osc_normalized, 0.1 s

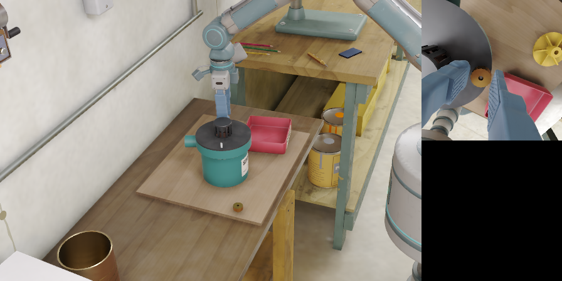R 657 76 182, -1 0 -100, 36 -93 0, 30. Base. Camera -58 1294 1017, 45 -70 -55, -86 -50 -6

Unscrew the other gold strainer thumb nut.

[0.001, 0.004, -0.024, -0.001, 0.005, 0.000, 1.00, 0.000, 0.000, 0.000]
